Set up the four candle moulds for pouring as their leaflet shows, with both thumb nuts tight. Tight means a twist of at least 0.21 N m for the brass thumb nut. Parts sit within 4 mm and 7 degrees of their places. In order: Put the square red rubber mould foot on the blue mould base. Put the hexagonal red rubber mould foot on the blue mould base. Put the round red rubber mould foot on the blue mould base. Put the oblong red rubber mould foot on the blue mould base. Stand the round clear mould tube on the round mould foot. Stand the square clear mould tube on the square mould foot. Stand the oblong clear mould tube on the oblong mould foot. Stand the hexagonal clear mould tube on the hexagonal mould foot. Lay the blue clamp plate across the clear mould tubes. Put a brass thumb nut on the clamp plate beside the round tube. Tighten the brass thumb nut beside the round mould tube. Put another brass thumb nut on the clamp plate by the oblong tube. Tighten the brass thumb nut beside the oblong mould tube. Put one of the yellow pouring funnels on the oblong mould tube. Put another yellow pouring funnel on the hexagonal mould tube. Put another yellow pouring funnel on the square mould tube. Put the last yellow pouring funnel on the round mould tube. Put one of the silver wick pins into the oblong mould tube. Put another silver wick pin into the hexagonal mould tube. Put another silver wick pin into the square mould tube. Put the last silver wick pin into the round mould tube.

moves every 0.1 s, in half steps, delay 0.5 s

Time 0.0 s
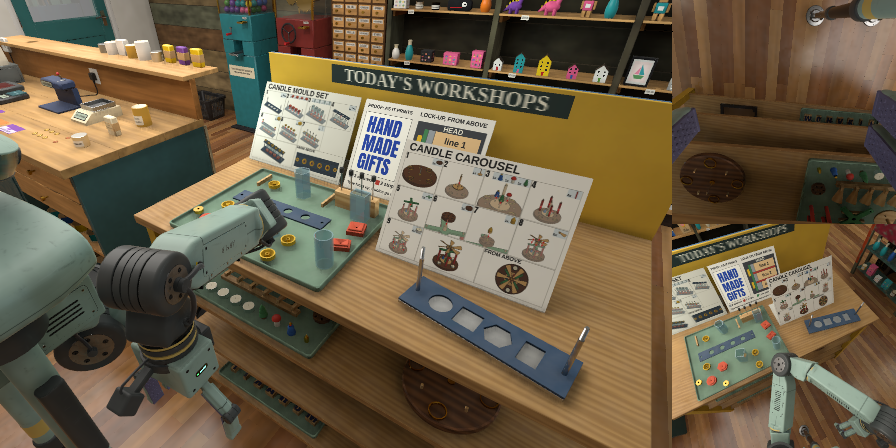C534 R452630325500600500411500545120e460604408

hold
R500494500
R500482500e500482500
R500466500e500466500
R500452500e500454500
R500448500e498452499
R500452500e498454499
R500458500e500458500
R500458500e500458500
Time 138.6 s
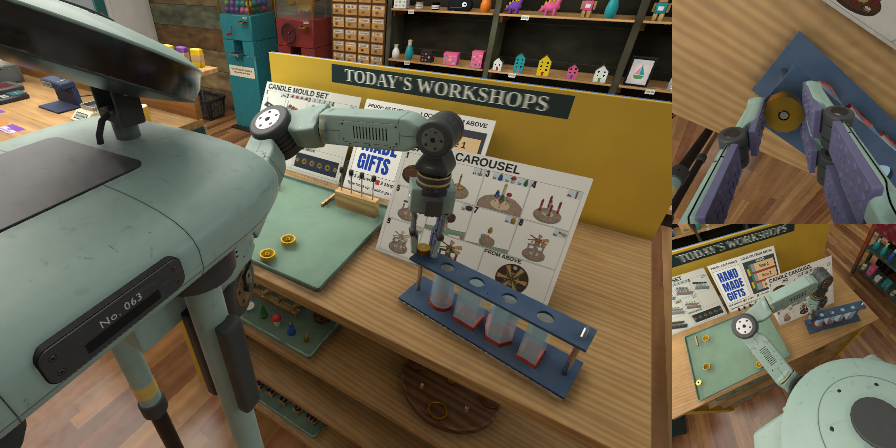C534 R545626417499600500600501495027e465579457

R498500499500586500500
R500500500500606500500
R500500500500612500500
R500500500500612500500e506518506
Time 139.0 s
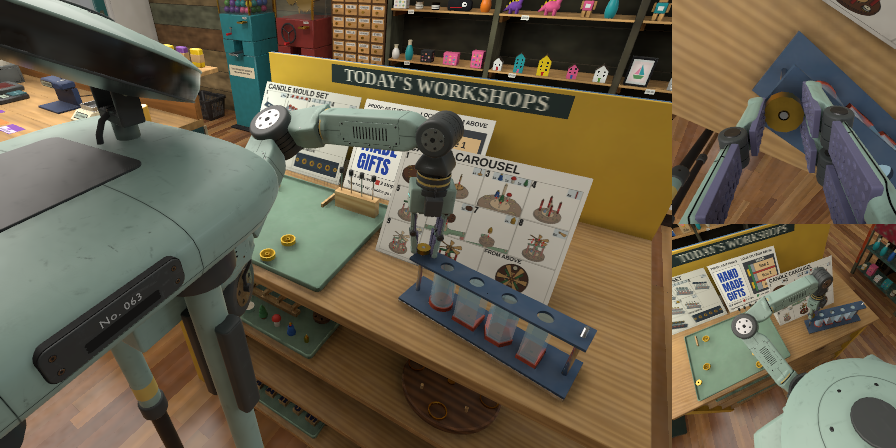C534 R545626417499600500600501491027e465580457

R500500500500612500500e503510504
R500500500500614500500e497498501
R500500500500614500500e499504502
R500500500500612500500e496498500
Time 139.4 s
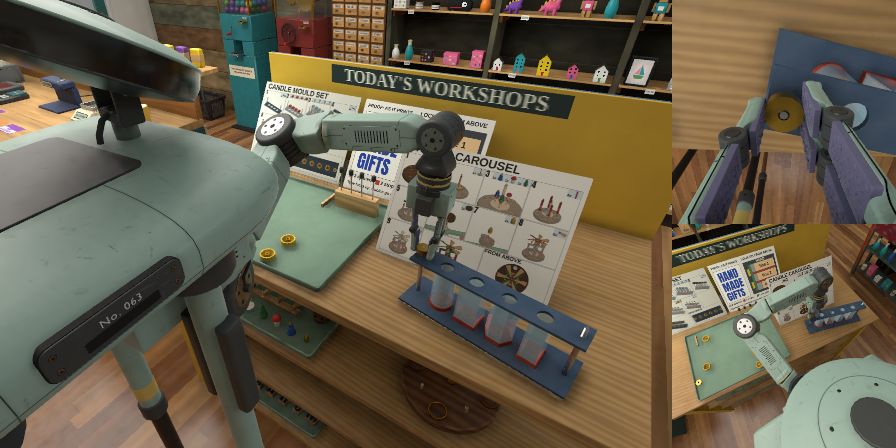C534 R545626417499600500575501434027e469587459

R500500500500610500500e499504502
R500500500500610500500e497498501
R502500501500612500500e499504502
R502500501500610500500e497500501
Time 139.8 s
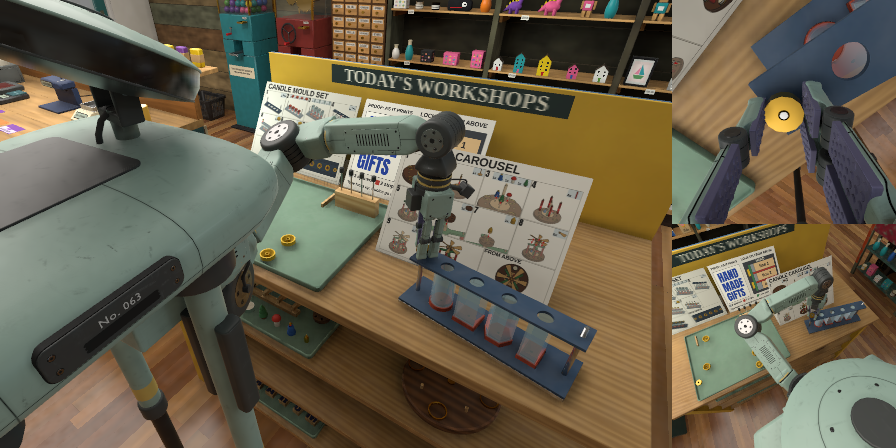C534 R545626417499600501501501400027e469588459

R502500501500612500500e501506503
R502500501500614500500e497498501
R502500501500614500500e499504502
R502500501500612500500e497500501
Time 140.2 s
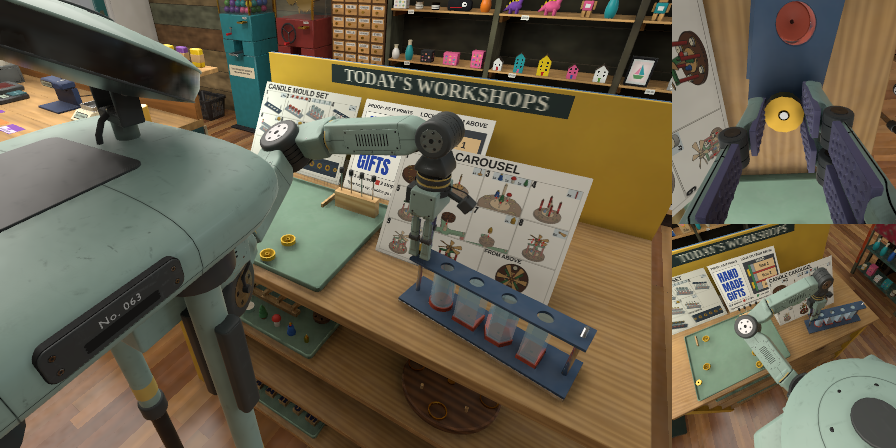C534 R545626417500600501429501430027e469588459

R502500501500612500500e502504501
R502500501500610500500e498496499
R503500499500612500500e502504501
R501500498500612500500e500500500
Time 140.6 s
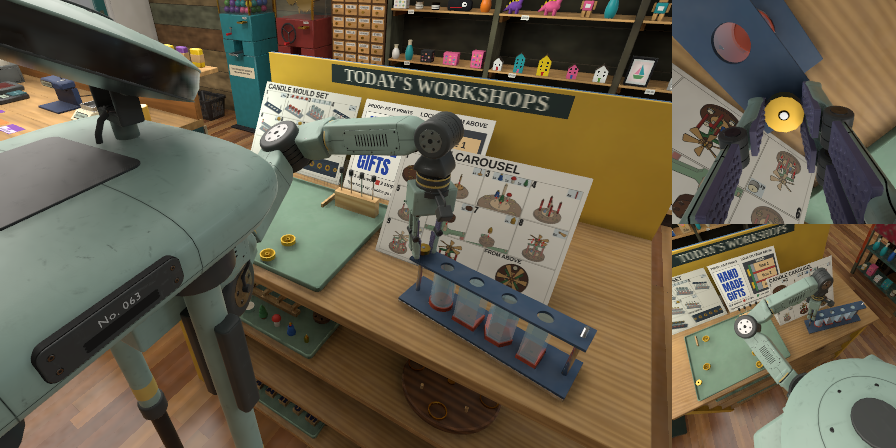C534 R545626417500600501400500505027e469589460

R501500498500612500500e503510502
R501500498500614500500e503508502
R501500498500614500500e504504500
R501500498500584500500
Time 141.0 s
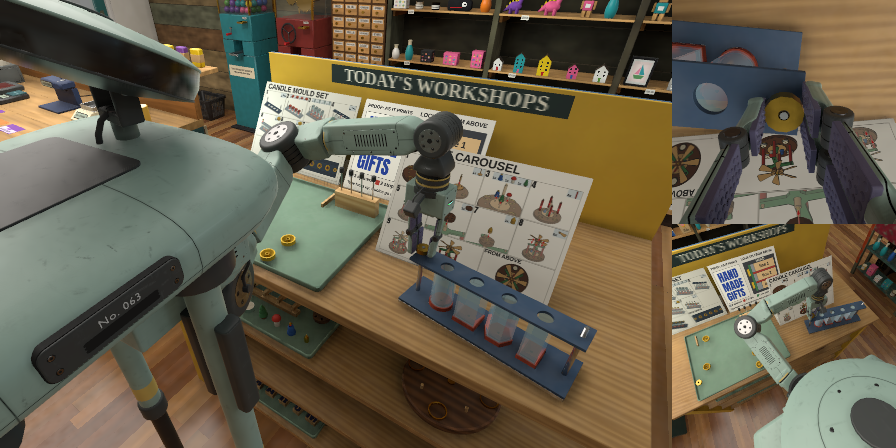C534 R545626417501600500443500582027e469589460

R501500498500540500500
hold
hold
hold
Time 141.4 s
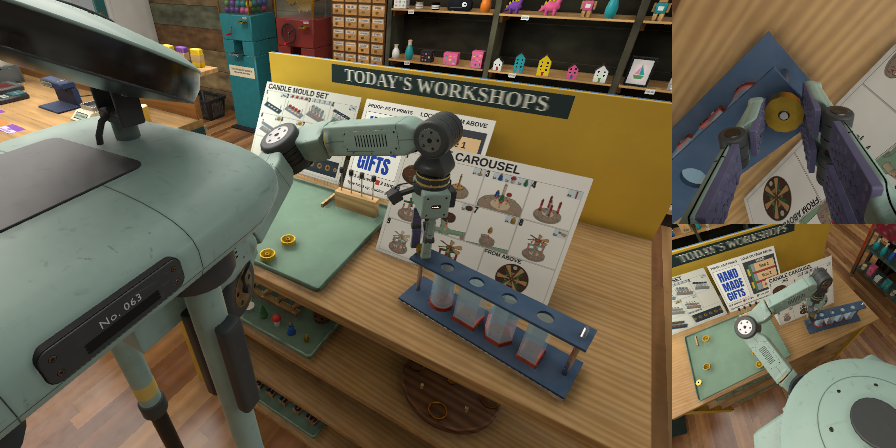C534 R545626417500600500511500599027e469590460

hold
hold
hold
R501500498500498500515
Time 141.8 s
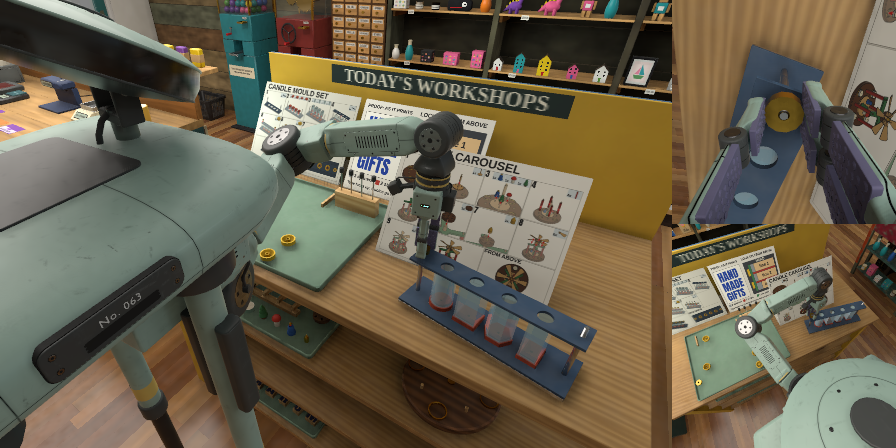C534 R545626417500600500539500592027e470592460

R501500498500498500510
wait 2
R500500500500494500500
R500500500500480500500
R500500500500456500500
R500500500500424500500
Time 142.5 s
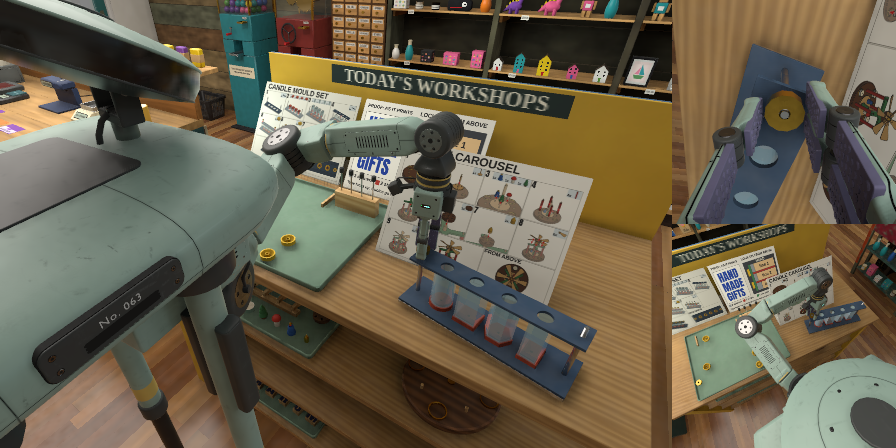C534 R545626417500600499538500592037e470591460

R500500500500402500500
R500500500500392500500e480452487
R500500500500390500500
R500500500500390500500e491484495
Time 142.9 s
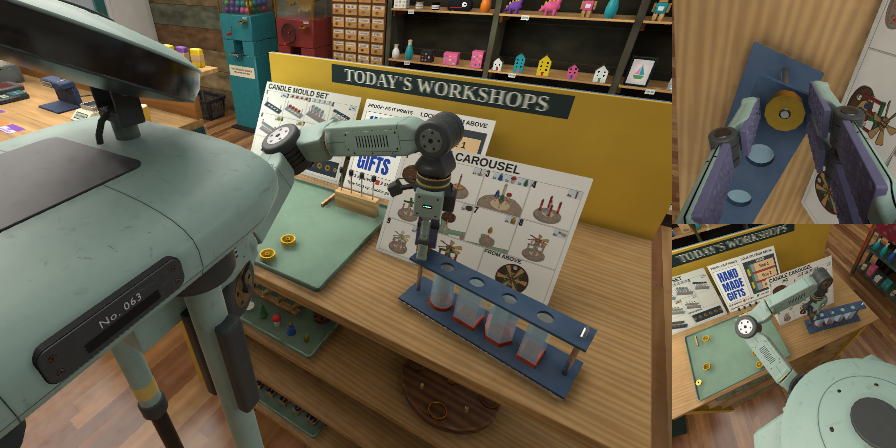C534 R545626417500600500523500597037e469590460

R500500500498388499500e497496498
R502500501498392499500e500502500
R500498500500390500500e502504501
R500500500500390500500e502502501
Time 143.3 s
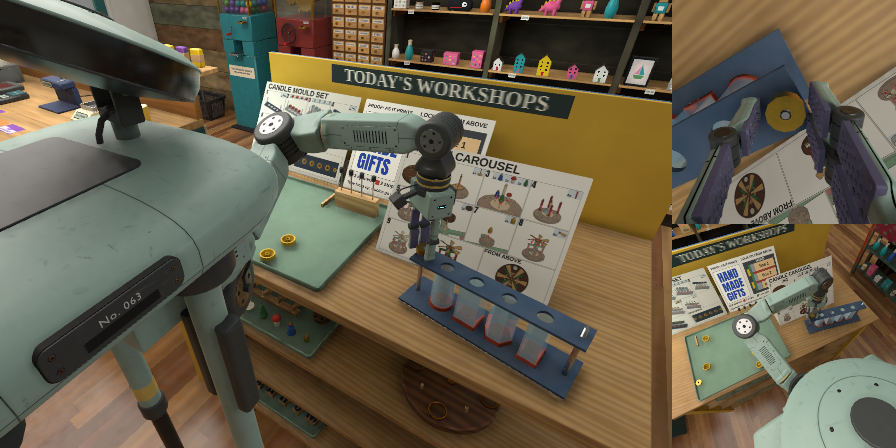C534 R545626417500600500442500581037e465581457

R500500500500390500500e500498500
R500500500500390500500e499494497
R500500500500392500500e502504501
R499500502500390500500e498498499
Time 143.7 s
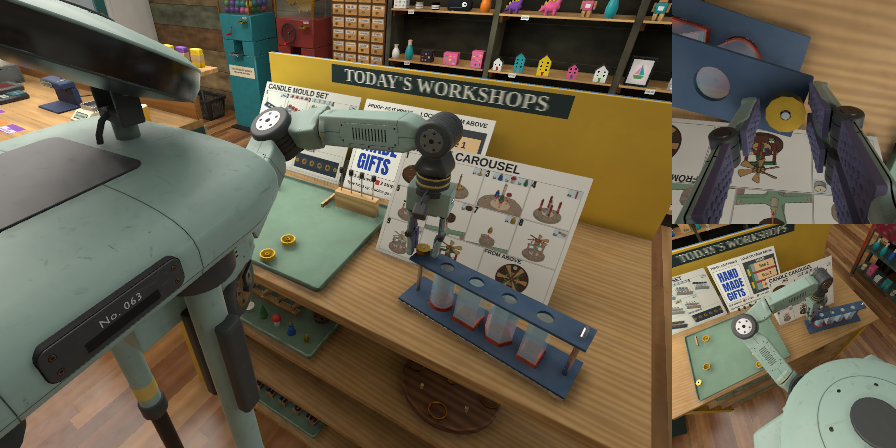C534 R545626417501600500403501524037e465581457

R499500502500390500500e502502501
R500500500500388500500e500498500
R500500500500390500500e502504501
R500500500500394500500e499496497
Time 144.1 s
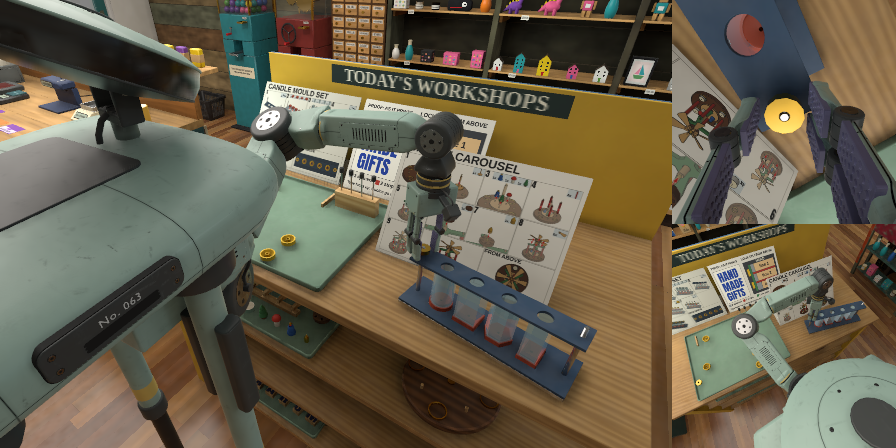C534 R545626417500600501415501447037e465580457

R500500500500392500500e500500500
R500500500500390500500e502502501
R500500500500390500500e499502502
R500500500500390500500e500500500
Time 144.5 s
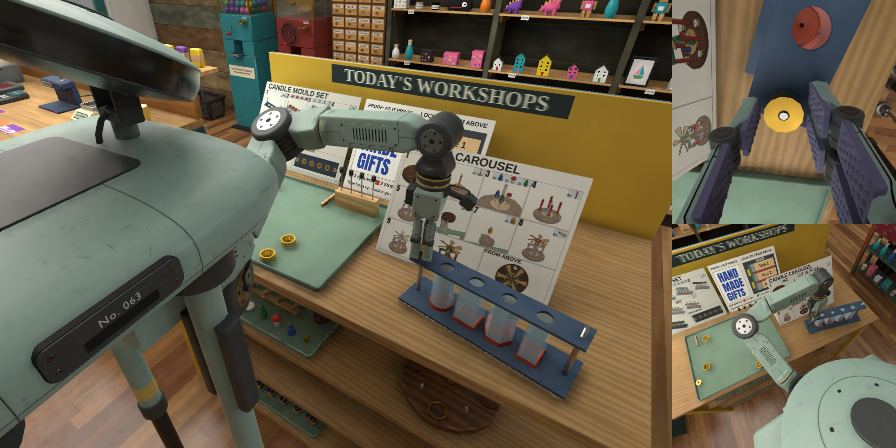C534 R545626417500600501489501401037e465580457

R498500499500392500500e498496499
R498500499500392500500e501506503
R500500500500392500500e498496499
R501500498500390500500e500500500
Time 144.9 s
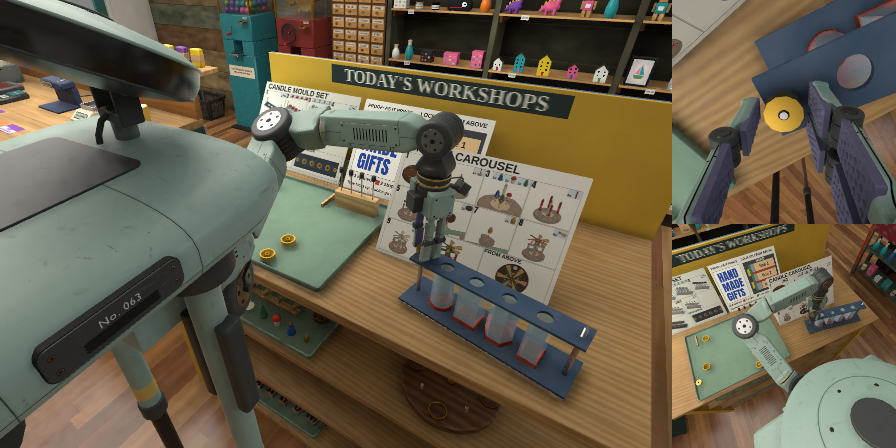C534 R545626417500600500556501417037e466580457

R500500500500392500500e497492496
R500500500500390500500e492482493
R500500500500410500500e497494498
R500500500500450500500
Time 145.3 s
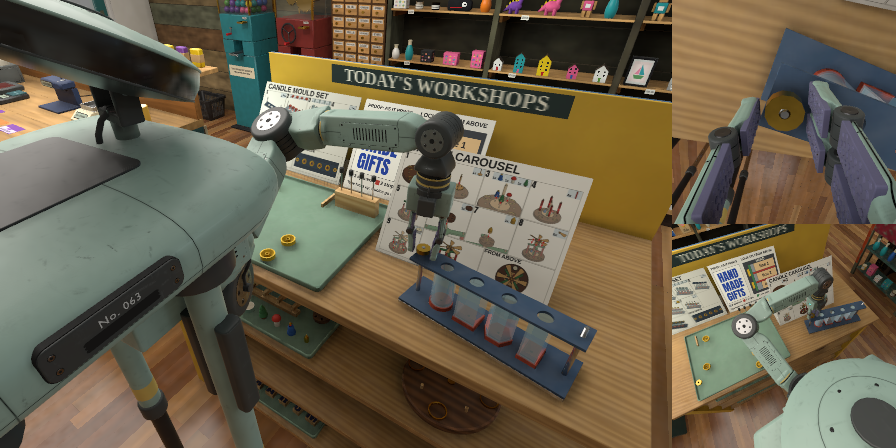C534 R545626417500600500599500484037e465580457

hold
hold
hold
R500500500500500500480
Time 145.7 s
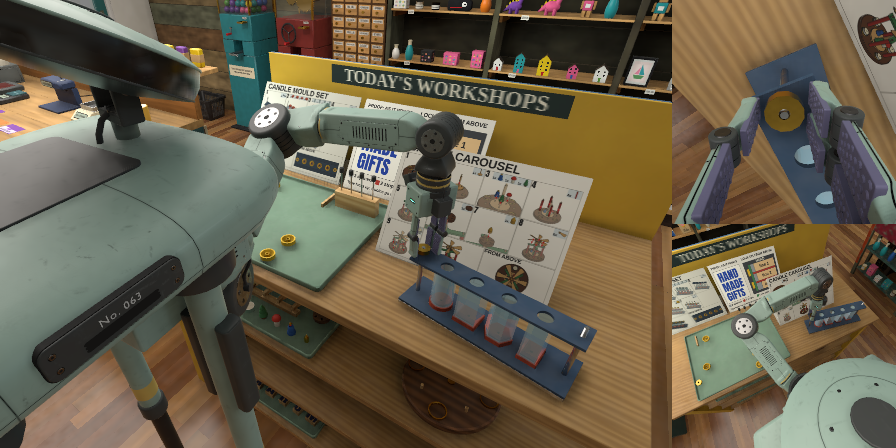C534 R545626417500600500583500555037e465578456

hold
hold
hold
hold
hold
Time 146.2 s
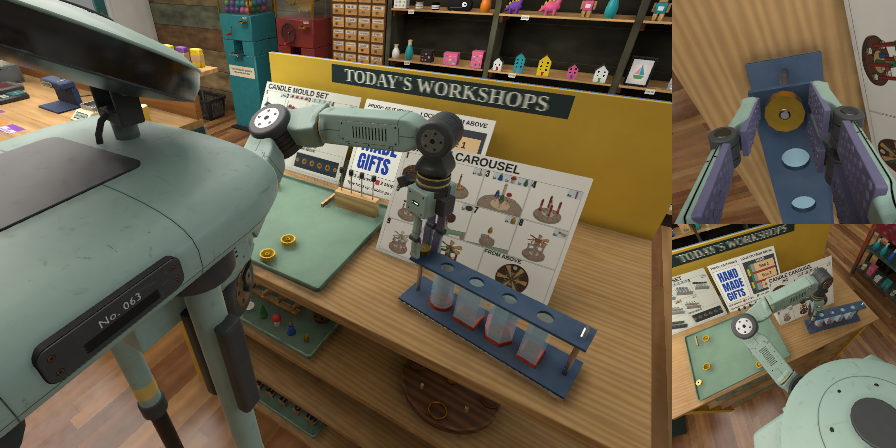C534 R545626417500600500579500561037e465578456

hold
hold
R500500500500506500500
R500500500500520500500e506514506
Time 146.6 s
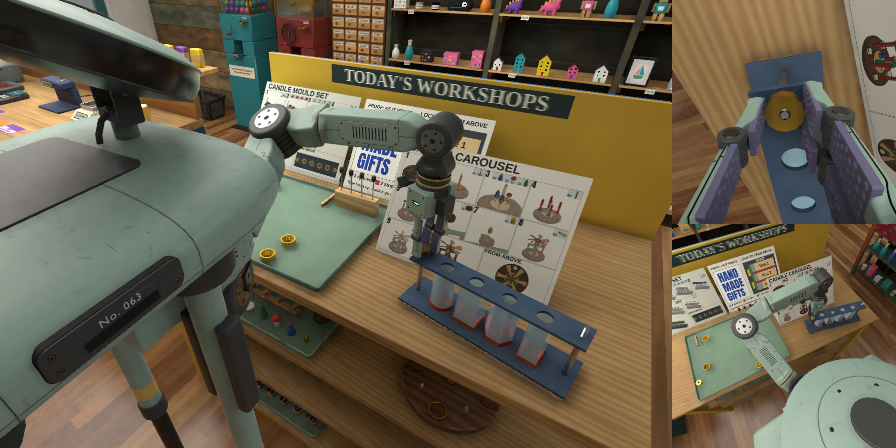C534 R545626417500600500579500561028e465578456

R500500500500544500500
R500500500500576500500
R500500500500600500500
R500500500500606500500e518544512
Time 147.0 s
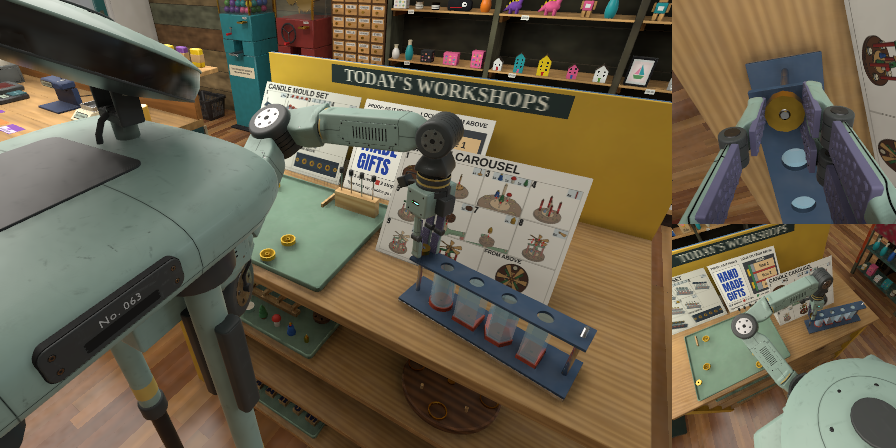C534 R545626417500600500579501561027e465579456

R500500500498610499500e511530509
R500500500498612499500e505514503
R500500500500612500500e500500500
R500500500500610500500e500502500
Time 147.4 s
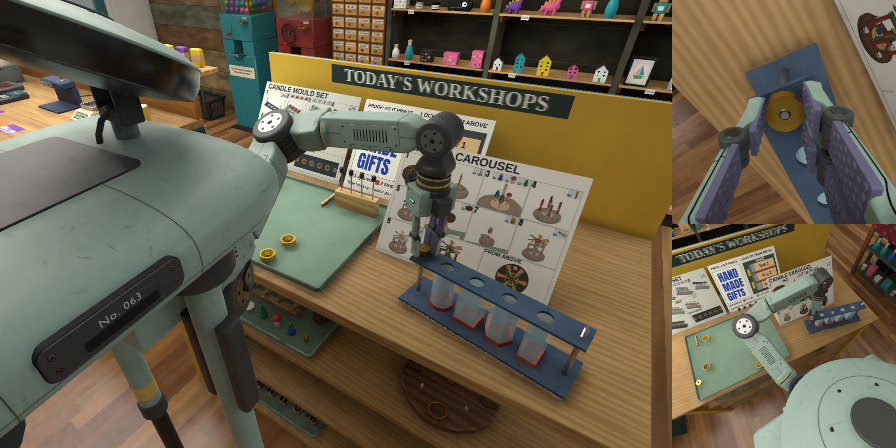C534 R545626417499600500597501524027e467585458

R501500498500608500500e497498501
R501500498500610500500e500500500
R501500498500612500500e497498501
R501500498500610500500e500500500
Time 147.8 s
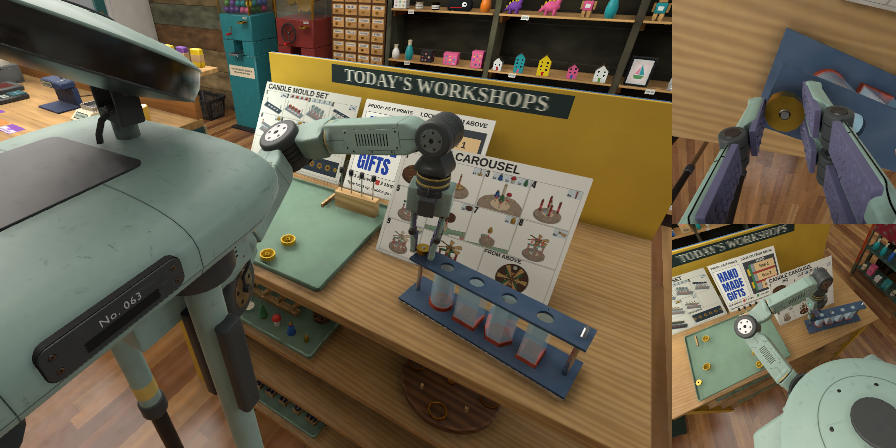C534 R545626417499600500584501446027e469589459

R501500498498608499500e497500501
R501500498498608499500e499504502
R501500498500612500500e500500500
R501500498500610500500e500500500
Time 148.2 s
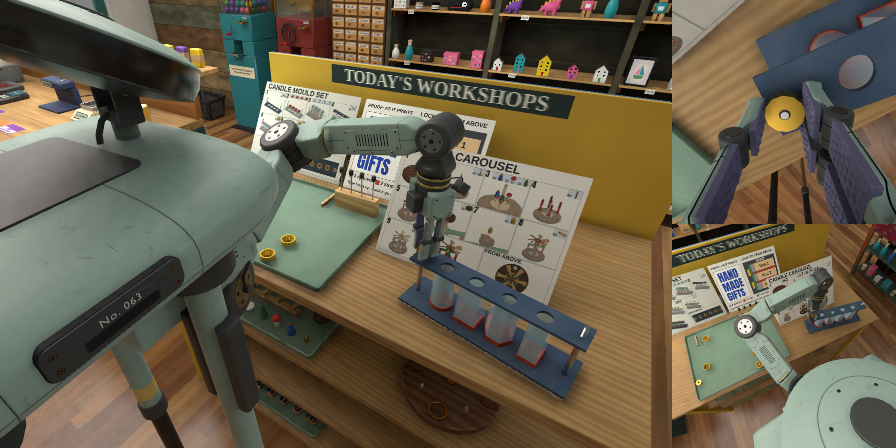C534 R545626417499600501520501402027e469589459

R501500498500608500500e498496499
R501500498498610499500e500502500
R499500497498612499500e500502500
R499500497500612500500e502504501
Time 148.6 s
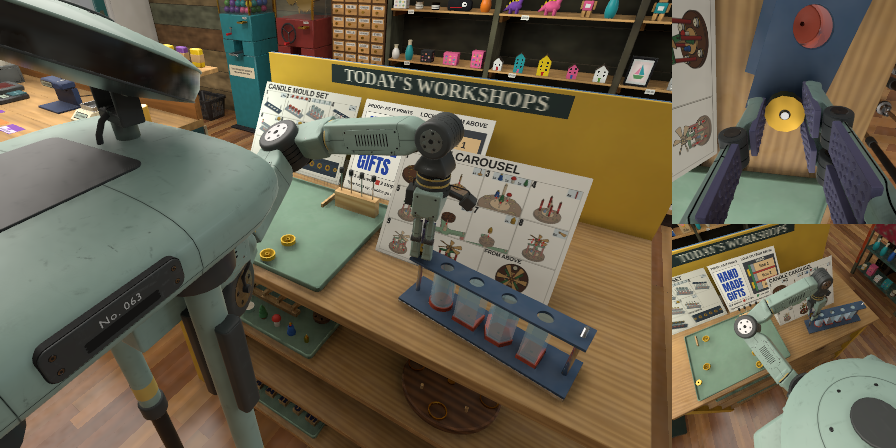C534 R545626417500600501443500418027e469589459

R499500497500610500500e500498500
R499500497500610500500e500500500
R499500497500608500500e500500500
R499500497499610502500e502502501
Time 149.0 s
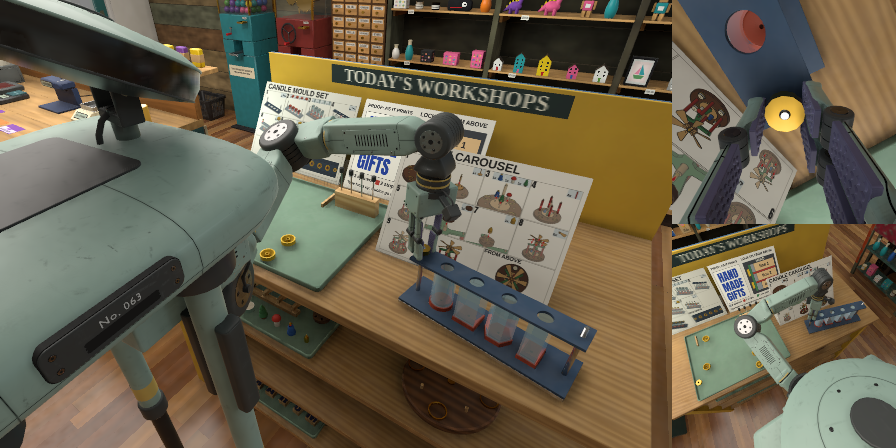C534 R545626417501600500400501495027e468589460

R499500497499610502500e500498500
R499500497500612500500e500502500
R499500497500608500500
R498500499500610500500
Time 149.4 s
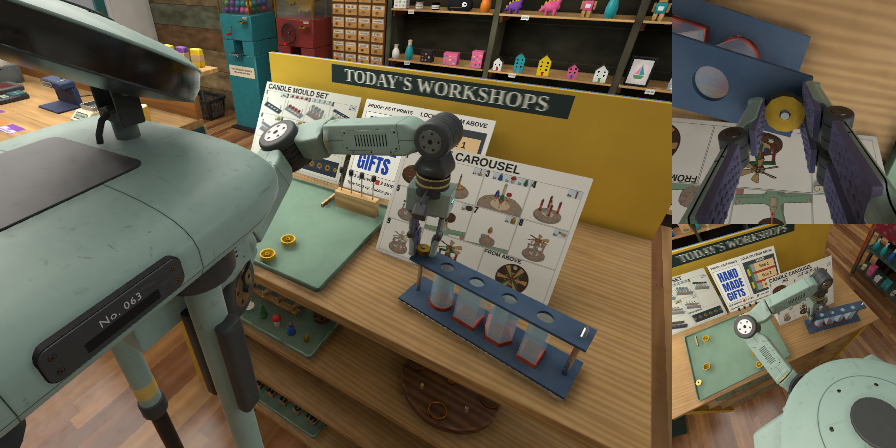C534 R545626417501600500420500560027e468589460

R498500499499594502500
R500500500499554502500
hold
hold
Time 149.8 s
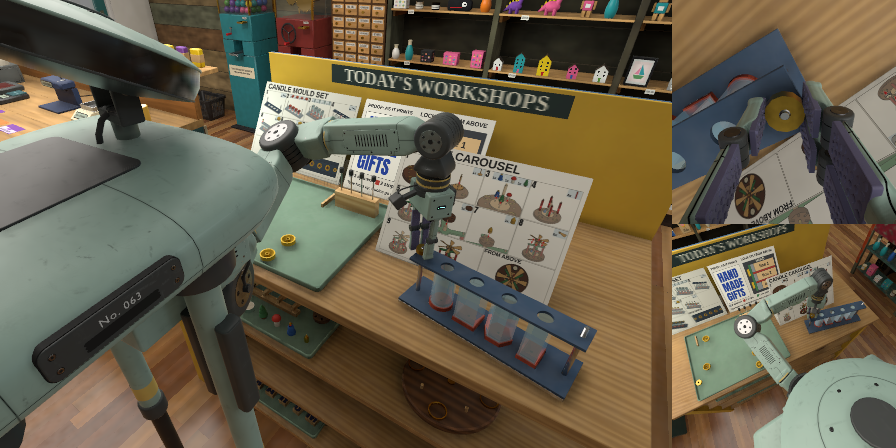C534 R545626417501600500488500599027e469590460

hold
hold
hold
R501500498500500500514
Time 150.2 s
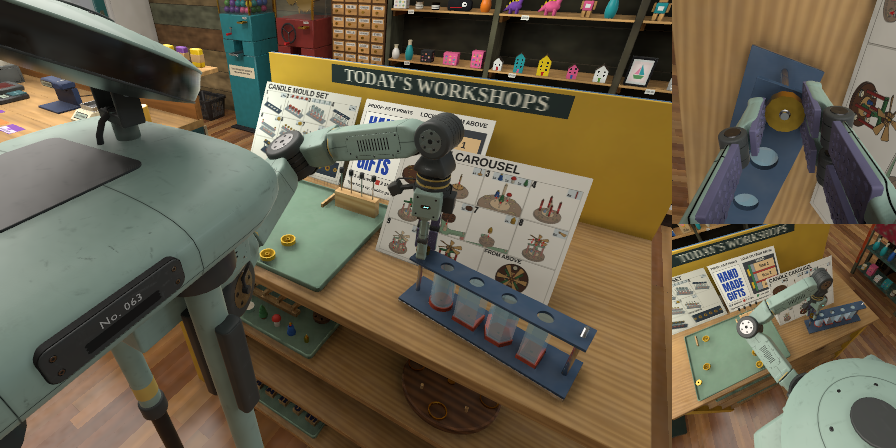C534 R545626417500600500541500591027e472595461

R501500498500500500510
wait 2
R499500502500492500500
R499500502500478500500
R498500499500454500500
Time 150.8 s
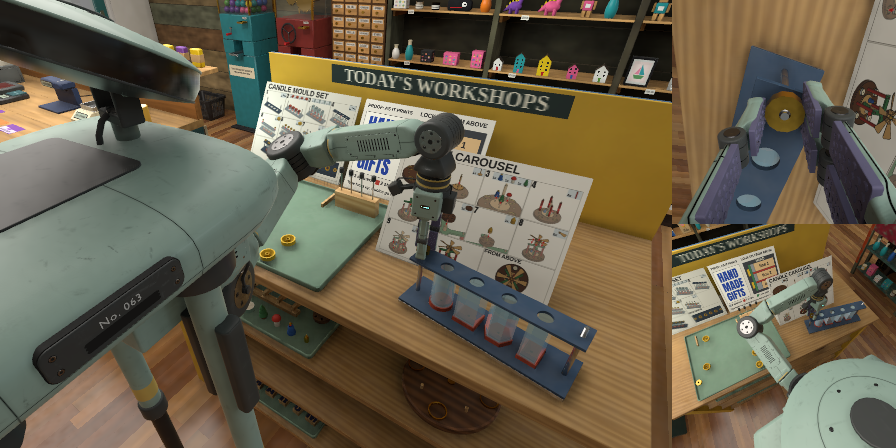C534 R545627417500600500541500591033e472595461

R501500498500422500500e482464495
R500500500500398500500
R500498500500392500500
R500500500500390500500
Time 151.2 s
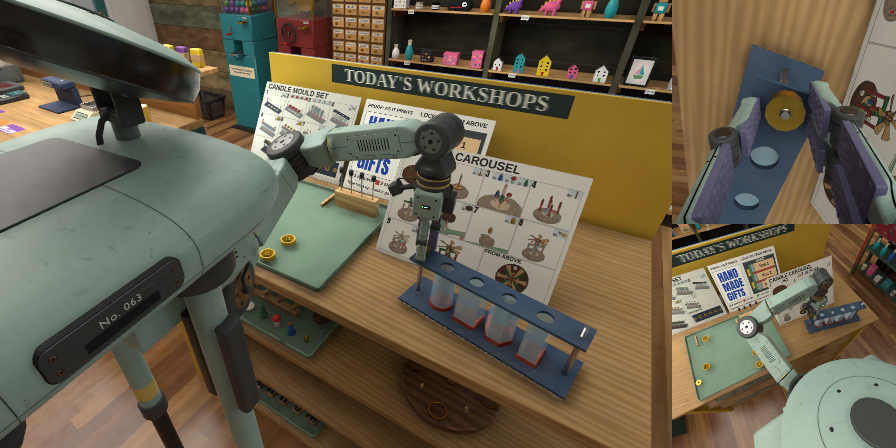C534 R545626417500600500534500594037e471595461

R502500501500392500500
R501500503500392500500e488478493
R500498500498390499500e491486495
R500500500499390497500e496498500
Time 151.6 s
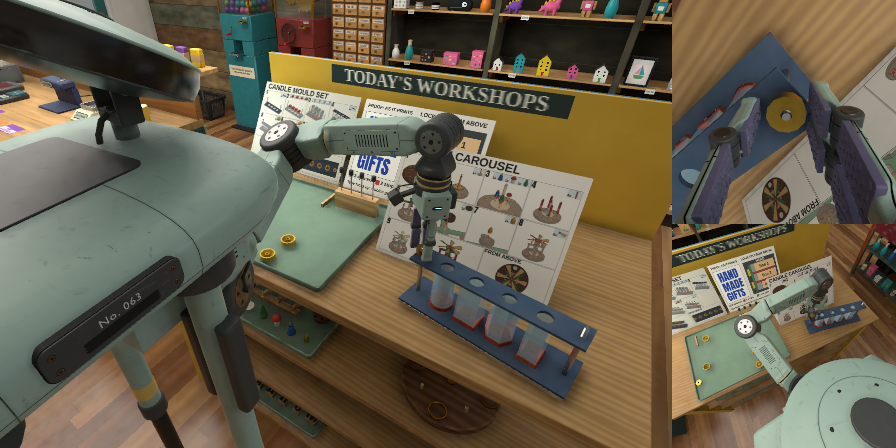C534 R545626417500600500469500595037e468586459

R500500500500390500500e498496499
R499500502500392500500e503506502
R499500502500390500500e499496497
R500500500500394500500e500500500
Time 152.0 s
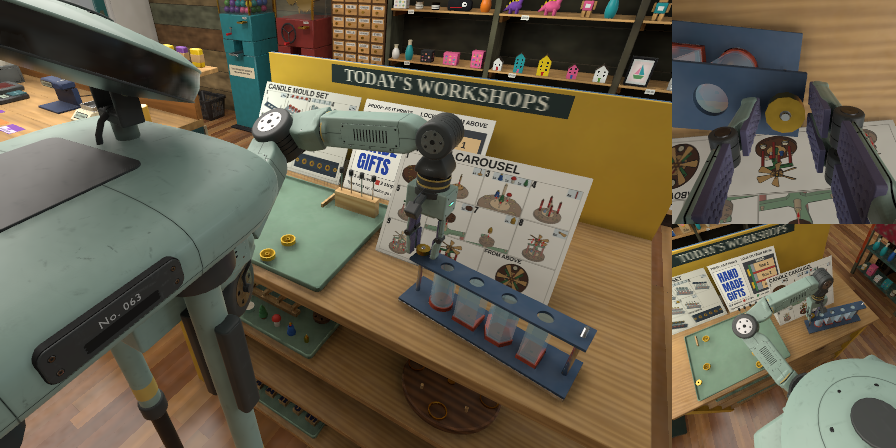C534 R545626417500600500410500544037e465581457

R500500500500390500500e502500501
R500500500500390500500e503504502
R500500500500390500500e498496499
R500500500500392500500e498498499
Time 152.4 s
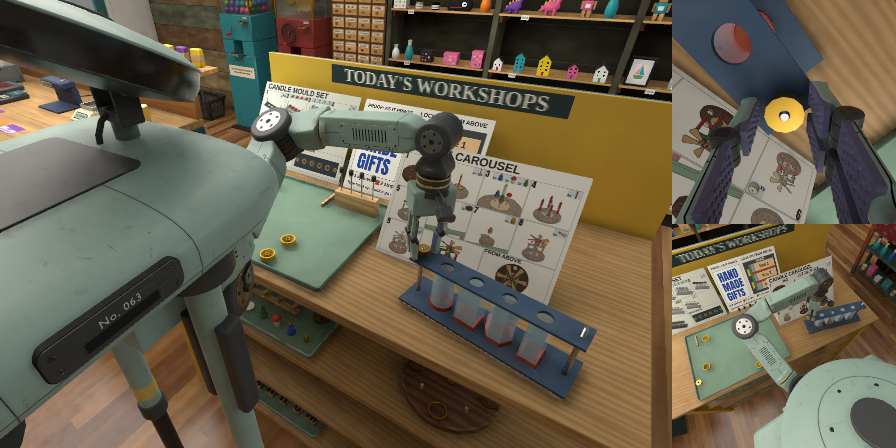C534 R545626417500600500406500466037e465581457

R500500500500390500500e502504501
R500500500500392500500e500500500
R500500500500390500500e500500500
R498500499500390500500e498496499
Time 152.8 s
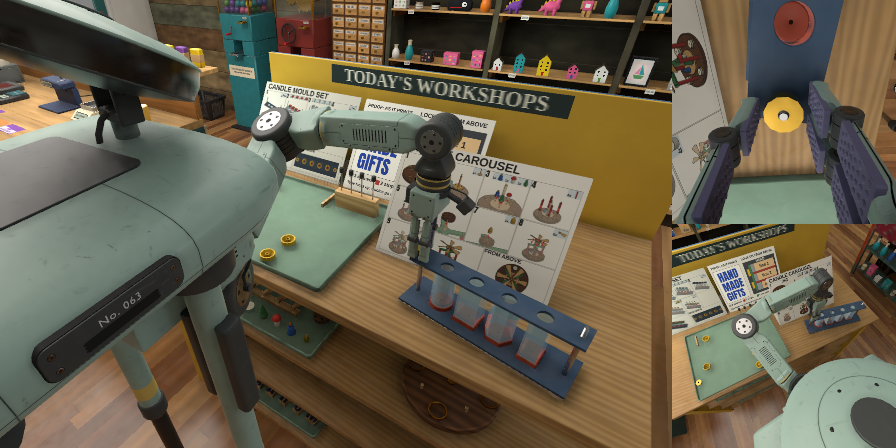C534 R545626417500600500459500409037e465580457

R500500500500392500500e501506503
R500500500500392500500e498496499
R500500500500390500500e500502500
R498500499500392500500e500500500
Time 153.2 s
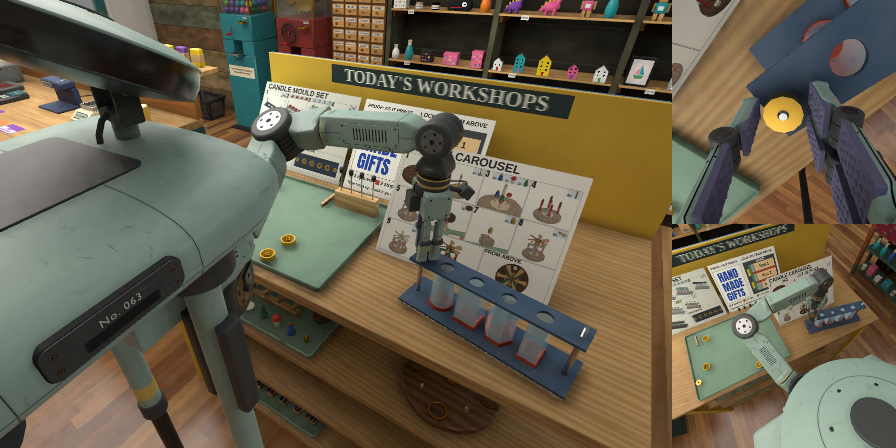C534 R545626417500600500538500407037e465580457

R500500500500390500500e501506503
R500500500500388500500
R500500500500392500500e497494498
R500498500500412500500e500500500
